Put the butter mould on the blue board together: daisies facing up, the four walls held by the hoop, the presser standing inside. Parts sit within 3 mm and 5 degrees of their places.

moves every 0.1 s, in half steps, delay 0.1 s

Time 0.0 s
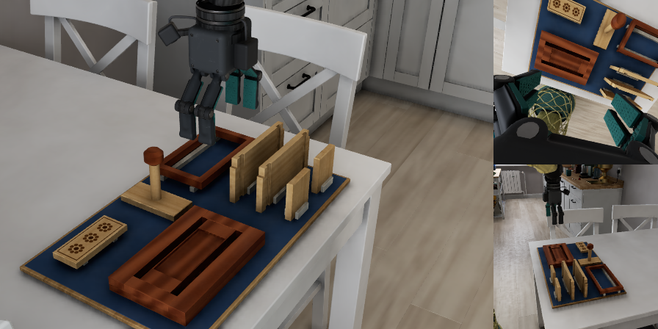C532 R495616464500600500547500588112e602519502

hold
R497500499500498500500
R493500499500494500460
R480500501500484500460
R462500502500470500467
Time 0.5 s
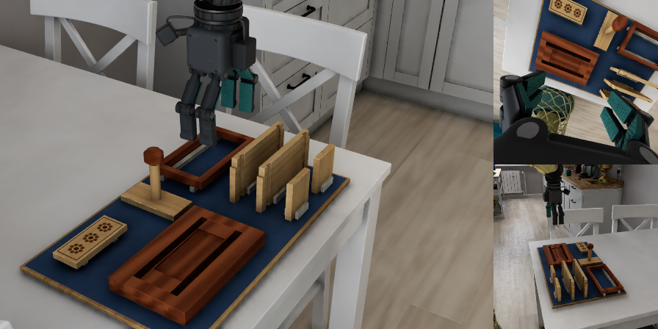C532 R494616464500600500544500590091e602519502

R442500502500454500500
R427502503500440500500e433542520
R416516504500430500500e422554524
R412538506500428500500e416560520
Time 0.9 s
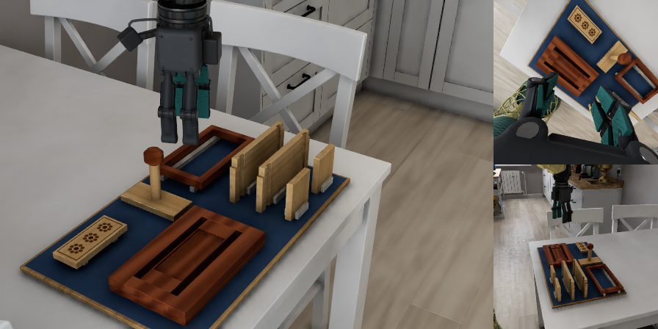C532 R478617465501600500501500600070e587528507

R410564505501428502500e411568516
R412588504501426502500e406578514
R412606504501426502500e406584512
R412616504501428502500e408588506
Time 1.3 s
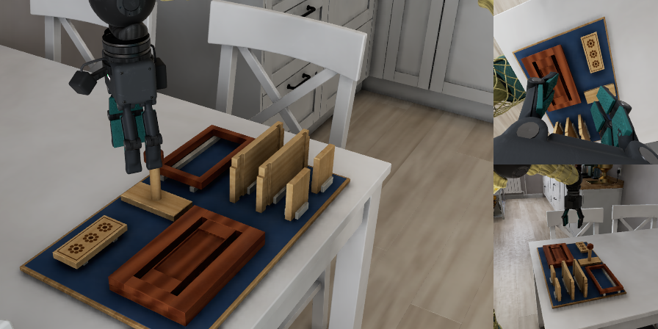C532 R459634466501600500448500585070e566545510

R420614504501434502500e415588502
R431610503501444502500e428584500
R451592501499460503500
R471570502499476503500
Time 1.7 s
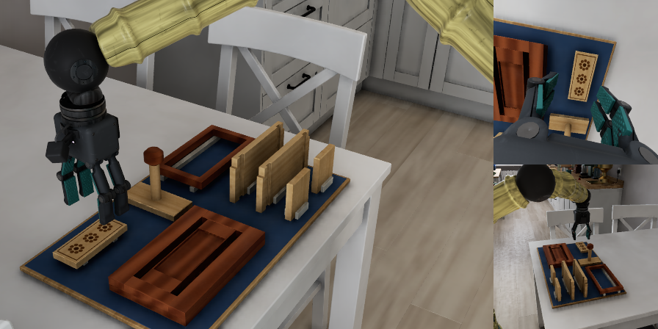C532 R444657467501600500418501557070e550563510

R488540502501488502500
R497516499
R499504498
hold
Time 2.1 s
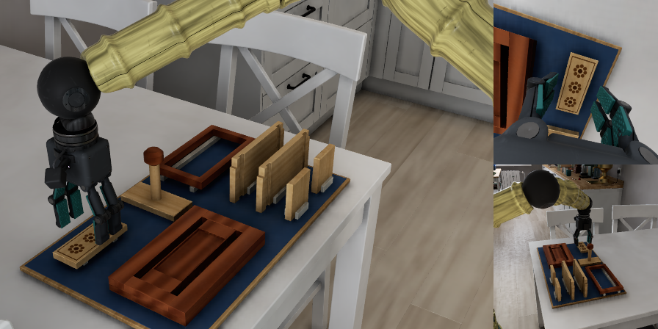C532 R442663467501600500415501552070e548565509

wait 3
R501502497
R501506497
R501512497
R500518496
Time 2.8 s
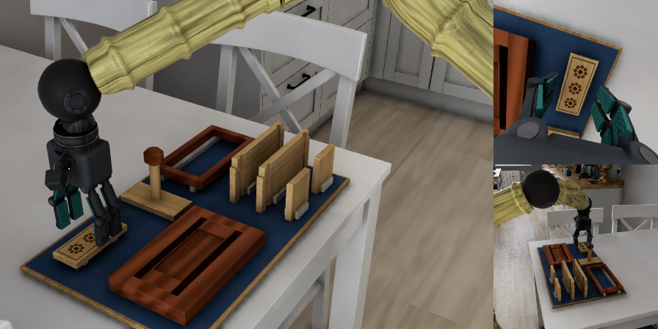C532 R442664467501600501415500552070e548565509

R501522497
R501520497
R502512499
R500504500
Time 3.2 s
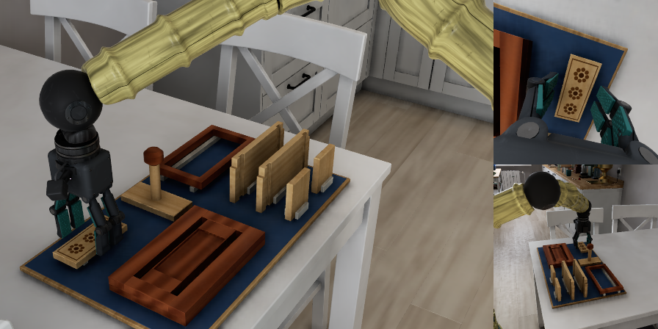C532 R443668466501600501415500552070e547567509

hold
R500500500500500500470
hold
hold
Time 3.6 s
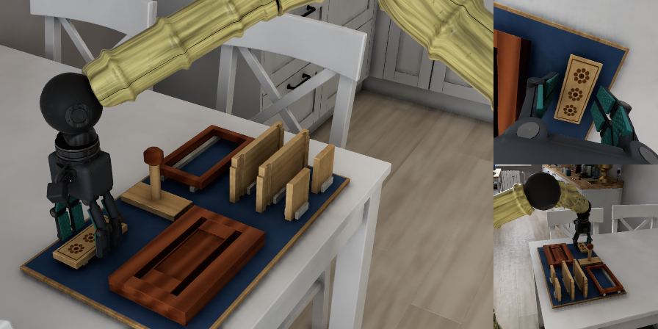C532 R443668467501600501415500552065e547567509

hold
hold
hold
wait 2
R500488500e505502504
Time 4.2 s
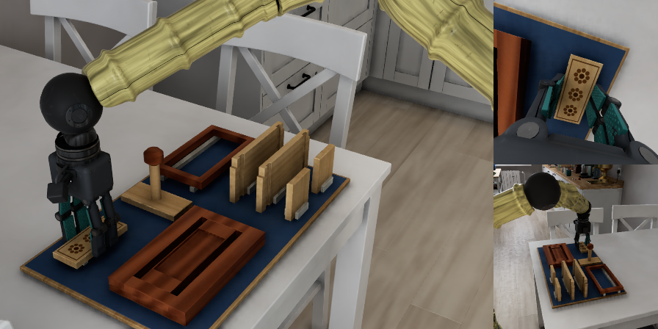C532 R443668467501600501415500552049e547567509

R502474499
R512456496
R527446490
R557460483498500501500e545466521
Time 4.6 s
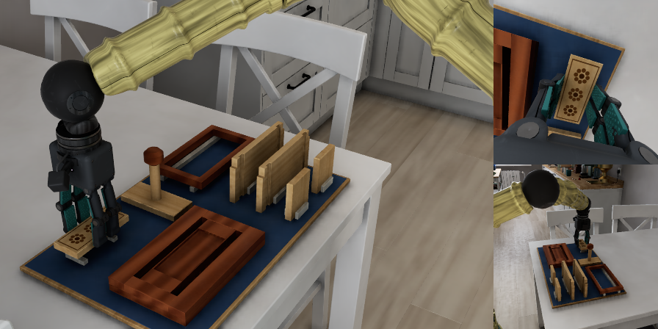C532 R445660466500600501415500553049e550563510

R588482478e559470534
R607496475498500501500e569470536
R614500471497500499500e571472535
R609502471497500499500e566476530
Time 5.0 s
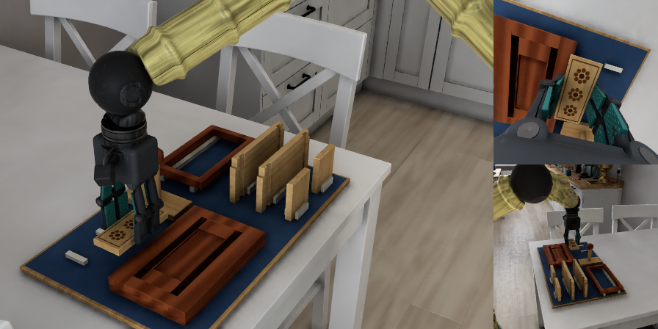C532 R467658460499600500415499553049e565556517

R600504476497500499500e559480525
R572512482e539492518
R542516489
R518514495
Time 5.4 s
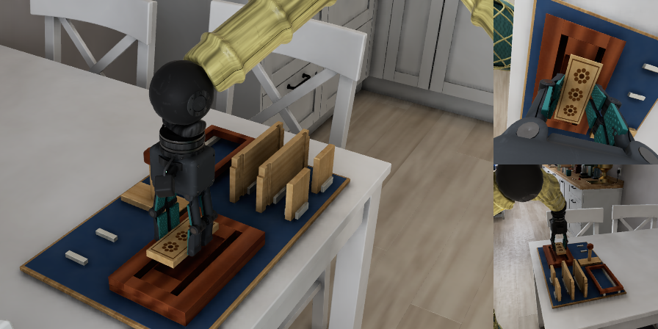C532 R482660457499600499415500553049e573553520

R505506497
hold
hold
hold
hold
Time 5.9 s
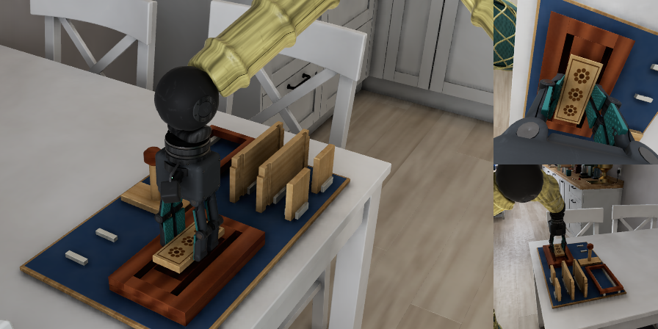C532 R483661456499600498415500553049e574554521

hold
R500504500
R500508500
R499510498
R501508497
R502508499
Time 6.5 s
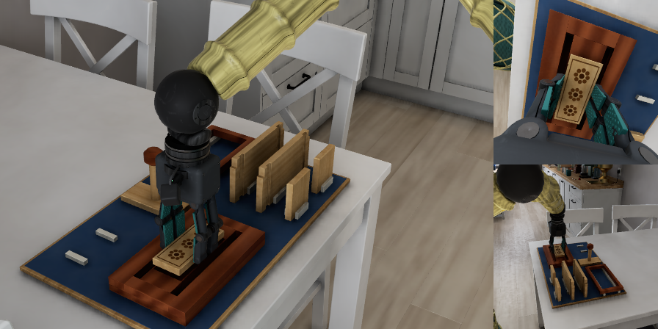C532 R483663456499600498415500553049e573554521

R501508502
hold
R501502502
R501502502502500499500
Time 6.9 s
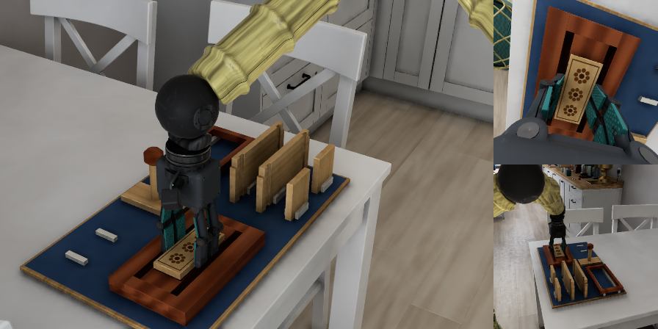C532 R483664456499600498415500553049e573554521

R500504500504500498500
R499504498504500498500
hold
R499502498
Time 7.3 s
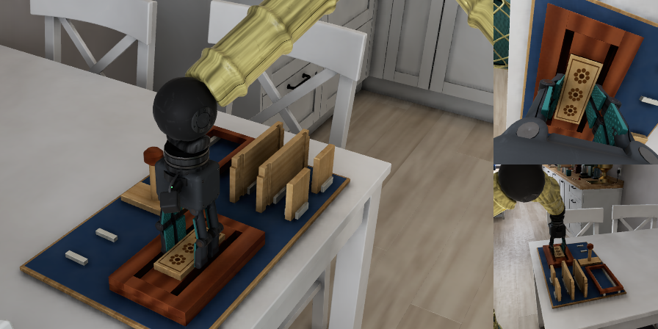C532 R483665457501600500415500553049e571554519

hold
hold
R499502498500500500517
hold
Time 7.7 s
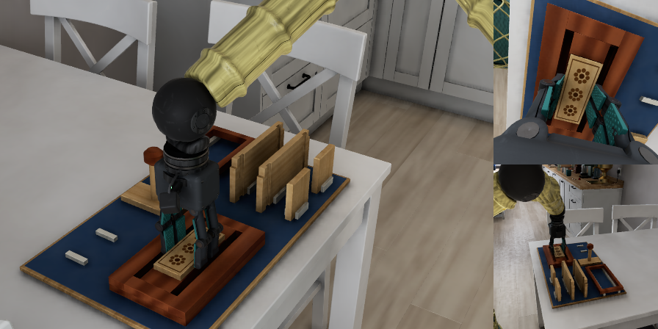C532 R483665456501600501415501553055e571554519

hold
hold
hold
hold
R503492501
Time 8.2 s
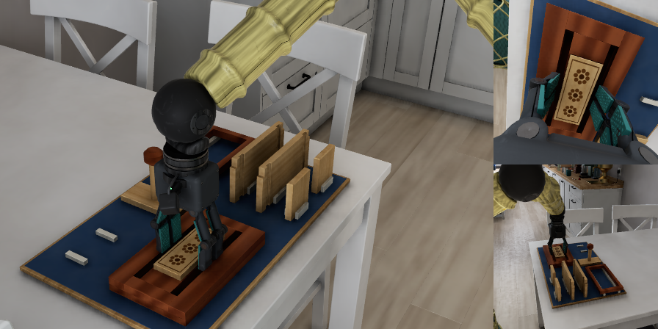C532 R483665456501600501415500553066e571554519

R505478504
R515450519e541488517
R528426539e567484528
R547418566e595484538
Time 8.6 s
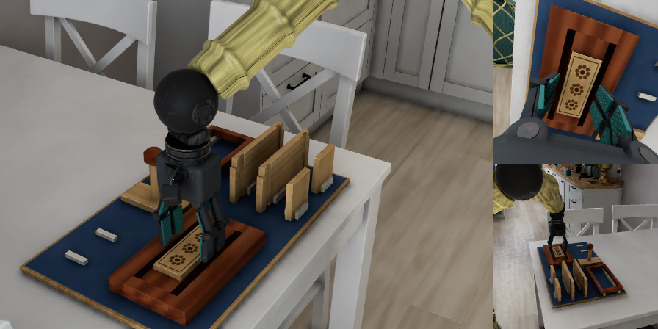C532 R485658459501600501415500553066e579551522

R557424585500500500470e611490542
R564450595e613506546
R567476596e607520547
R566494598e603530544
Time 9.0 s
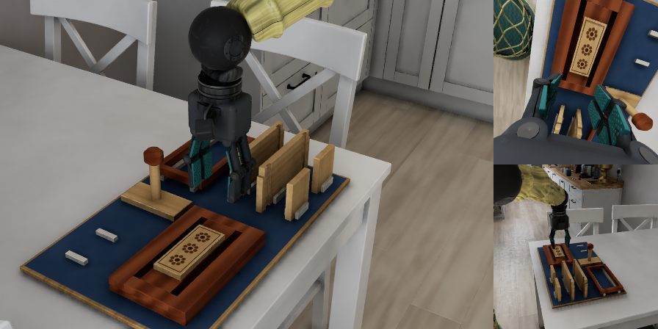C532 R496645475500600500415500553050e598551530

R566500598e600536539
R568502597e600540535
R567502596e598542531
R564502593e594546527
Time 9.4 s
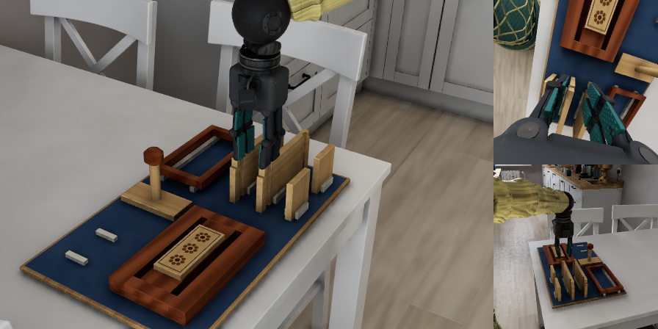C532 R512644498500600500415500553036e626561540

R560504586
R545504567
R530506543
R513504520
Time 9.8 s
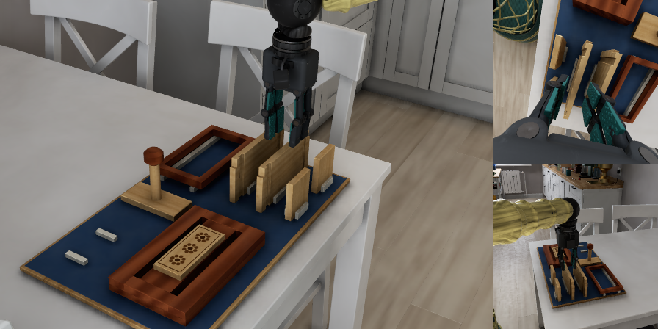C532 R523644514500600500415500553036e638568543

hold
R500500500
hold
hold
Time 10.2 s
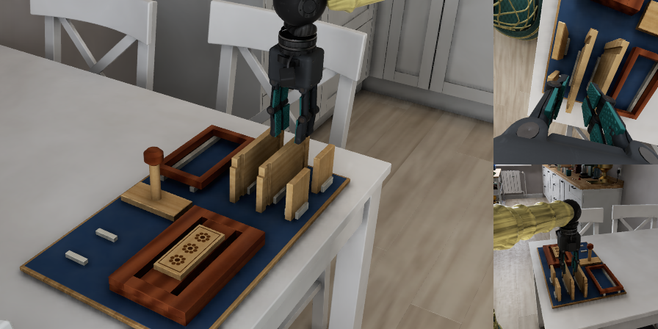C532 R525645516500600500415500553036e641569543

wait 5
R499498498
hold
R499500498
hold
hold
R499504498
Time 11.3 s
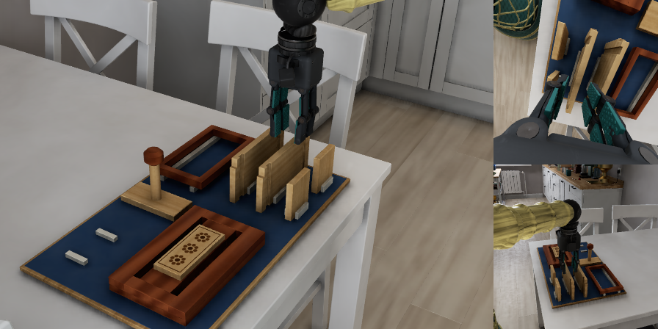C532 R524645516501600501415500553036e640569543

R498510496
R498524496
R499536498
R499540498e493518508
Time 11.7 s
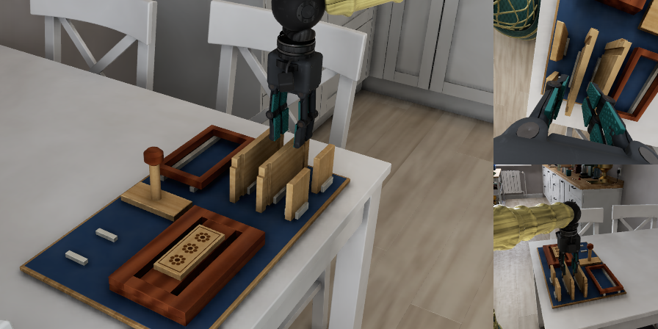C532 R524649516501600501415500553036e639570544

R499534498
R499522498
R499508498
hold
